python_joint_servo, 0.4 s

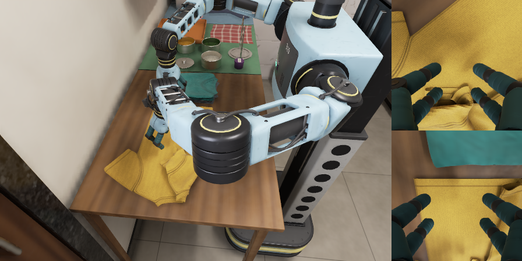R joints 101 26 -108 92 100 -77 -117, 486 -79 86, 0 0 -100, -100 0 0, 63, tips 19 -40 131, 19 40 131, -19 40 131, -19 -40 131. L joints 102 42 -113 108 89 -64 120, 476 124 61, 14 -11 -98, -59 -81 0, 38, tips 18 28 131, 19 -27 131, -19 -27 131, -19 27 131. Torso joints 642. Base. Camera 301 645 658, 9 -68 -72, -99 -11 -2
right.servo_j([1.766, 0.453, -1.883, 1.607, 1.740, -1.342, -2.038])
right.gripper.move(0.063)
right.move_thumb(0.019, -0.040, 0.131)
right.move_index(0.019, 0.040, 0.131)
right.move_middle(-0.019, 0.040, 0.131)
right.move_ring(-0.019, -0.040, 0.131)
left.servo_j([1.777, 0.727, -1.967, 1.891, 1.546, -1.119, 2.100])
left.gripper.move(0.038)
left.move_thumb(0.018, 0.028, 0.131)
left.move_index(0.019, -0.027, 0.131)
left.move_middle(-0.019, -0.027, 0.131)
left.move_ring(-0.019, 0.027, 0.131)
torso.move(0.642)
base.move(0.000, 0.000, 0.000)

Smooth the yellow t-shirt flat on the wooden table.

left.servo_j([1.828, 0.707, -1.937, 1.827, 1.685, -1.296, 2.157])
left.gripper.move(0.039)
left.move_index(0.019, -0.028, 0.131)
left.move_middle(-0.019, -0.028, 0.131)
left.move_ring(-0.019, 0.028, 0.131)
